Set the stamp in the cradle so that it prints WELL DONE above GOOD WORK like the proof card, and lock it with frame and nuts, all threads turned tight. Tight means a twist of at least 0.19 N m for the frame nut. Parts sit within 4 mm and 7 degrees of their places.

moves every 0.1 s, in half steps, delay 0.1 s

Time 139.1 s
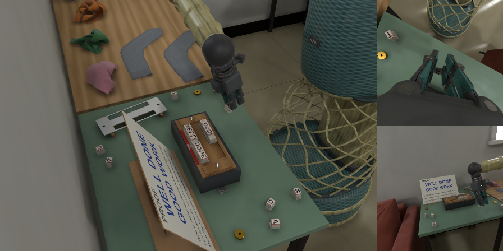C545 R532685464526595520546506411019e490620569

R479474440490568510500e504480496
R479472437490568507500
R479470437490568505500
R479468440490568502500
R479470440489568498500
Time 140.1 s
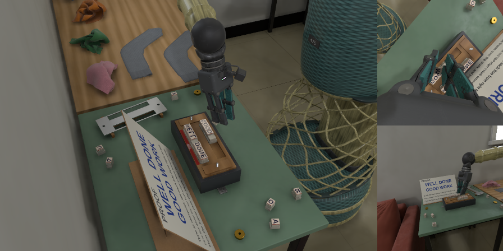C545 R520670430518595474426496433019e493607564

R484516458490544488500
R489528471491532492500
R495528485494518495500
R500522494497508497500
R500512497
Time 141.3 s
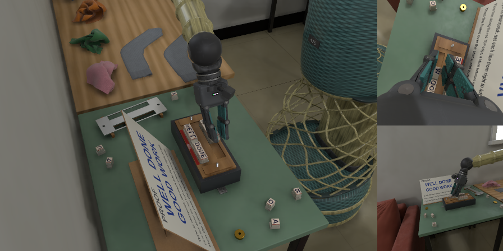C545 R516676420515591460406500465019e493609561

R499518501504504501500
R499522501
R499518501501500501500
R499514501
R501512501
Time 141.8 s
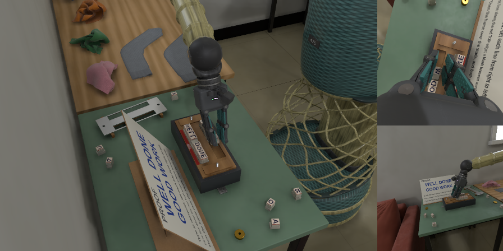C545 R516679421513591462406500467019e493610560

R500510503
R499506504
R500506503
R500506500
hold
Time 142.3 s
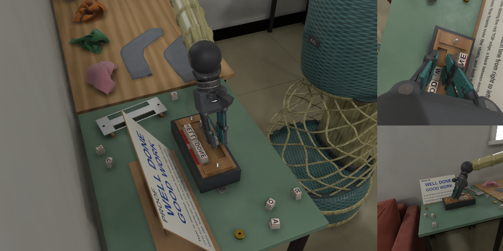C545 R516682421513592462406500467019e492611561

hold
hold
R500500500500500500510
R500498500500500500507
hold
hold
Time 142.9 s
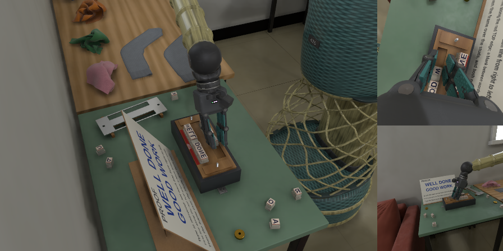C545 R516683421513592462406500467026e492611561

hold
hold
R503486497
R508472491500498500500
R524470474500490500500
R541478453500484500500
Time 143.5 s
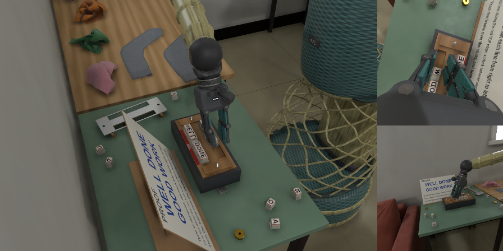C545 R516680420514592462406500466026e493610560

R558496428501476501500
R574510411501470501500
R581520403500468500500
R580524405499468499500
R577526408497470497500
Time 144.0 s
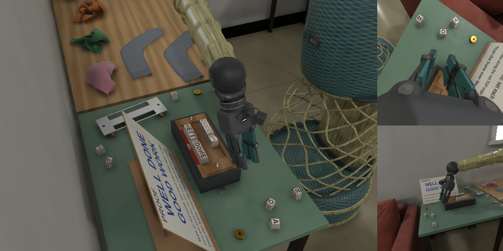C545 R535680398523592468418501442026e499614536

R572528414496472499500
R560530430496476499500
R545530449496482499500
R524526471497490500500
R509520487
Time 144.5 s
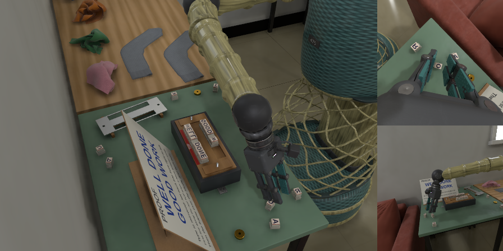C545 R551688378532591473434501425026e509626512

R504510496
R501504499
hold
hold
hold
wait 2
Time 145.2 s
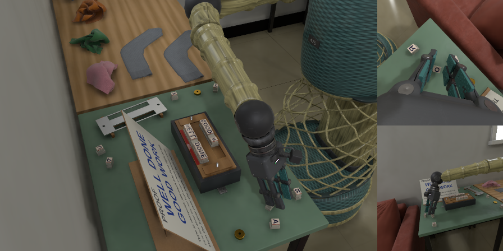C545 R552690377532591472434500425026e510628510

R500508500
R500516500501500499500
R500520500
R500522500
R500518500
R500510500
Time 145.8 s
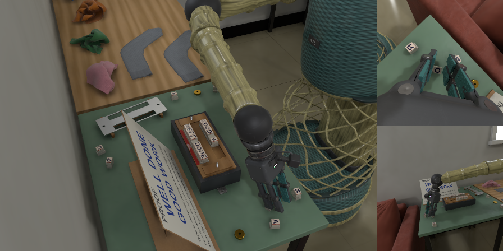C545 R552694377532591473434501425026e510630510

hold
hold
R500500500500500500474
hold
hold
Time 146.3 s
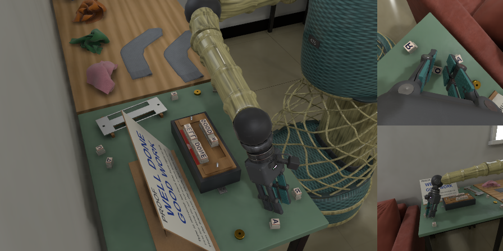C545 R552696377532591473434501425026e510631510

hold
hold
hold
R499486501
R495468506500502500500
R482448522501508501500
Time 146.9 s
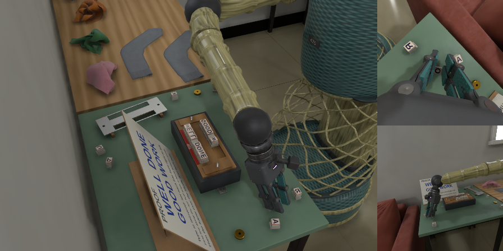C545 R552695377532591473434501425019e510630510

R468436538501514501500
R449430559501520501500
R435438576501526501500
R424454585500530500500
R421470588501532499500
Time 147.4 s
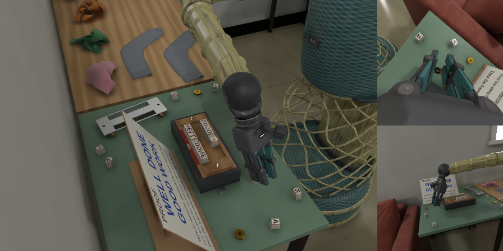C545 R541678390526591468423500437019e503617526

R424482585501530499500
R431490578500528500500
R442496566500524500500
R455500551499518499500
R474510531500510500500
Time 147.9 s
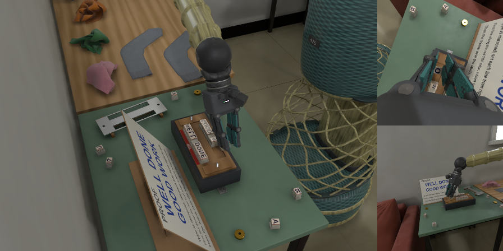C545 R521673412517591462408500460019e495610552

R488514513500504500500
R496510504500502500500
R499504501
hold
hold
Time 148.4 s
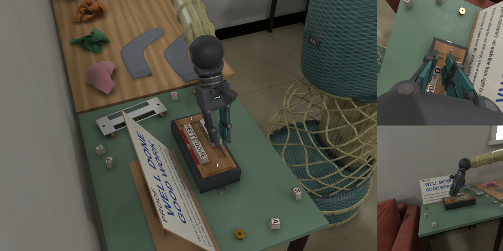C545 R517676417515591460406500465019e493610558

hold
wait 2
R500508500501502501500
R500518500503502503500
R499522501
R500520503
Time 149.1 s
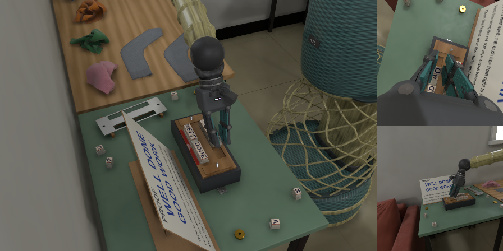C545 R517678417514591461406500466019e493610557

R500516503
R501512501
R501508501
R499506501
R499504501
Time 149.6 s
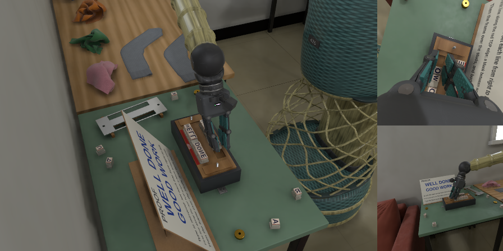C545 R517682417513591461406499466019e493612557

R500504500
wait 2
R500500500
hold
R500500500500500500510
R500500500500500500507
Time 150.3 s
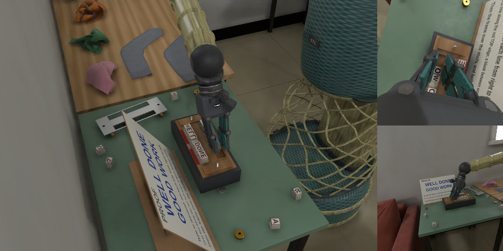C545 R517683417513591461406499466019e493612557

hold
hold
hold
hold
R503486500500502500500
R504474498501504499500
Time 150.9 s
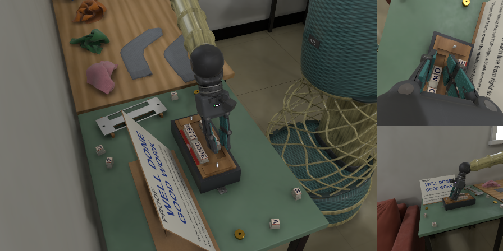C545 R517683417513591461406499466026e493612557

R512468492506512497500
R525470485508522494500
R541480473514536491500
R551490465518548487500
R562498459522556485500
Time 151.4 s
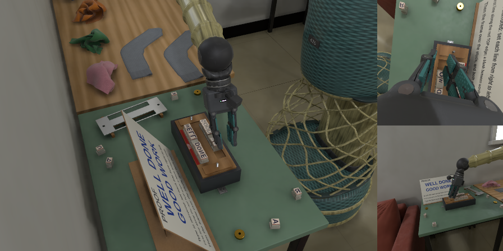C545 R522676414511593465402506483026e496604551

R565500459524562486500
R568498456522564488500
R566500458521566489500
R566506458521566492500
R566512458520566494500
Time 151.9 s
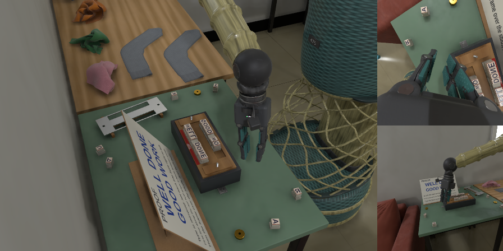C545 R540675402507598480411515543026e509591528

R566522458517566497500
R562530459517562499500
R557540462516556501500
R550546467513550501500
R539546476510540501500
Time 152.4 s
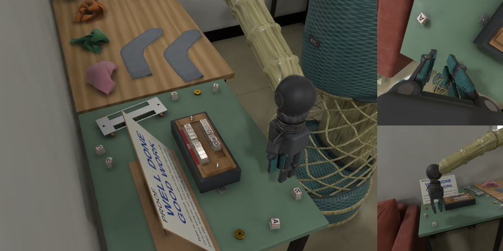C545 R557682391502600494452506588026e527586504

R526540483506528503500
R517528491501516501500
R508518497501508501500
R501510499
R501504499
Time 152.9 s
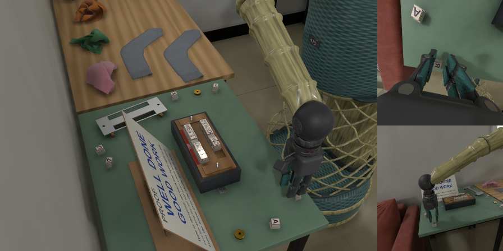C545 R564692387500600500475500597026e535589494

hold
R500500500
hold
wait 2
R499504499500500497500
R499512499501498496500
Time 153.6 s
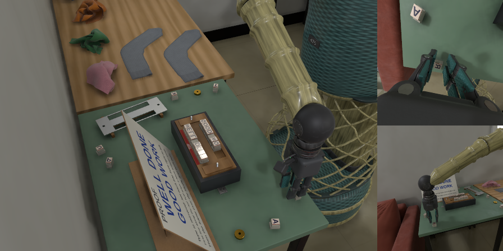C545 R564693386500600500475500597026e536589494

R499518499
R500520500
R501516501
R500510500
hold
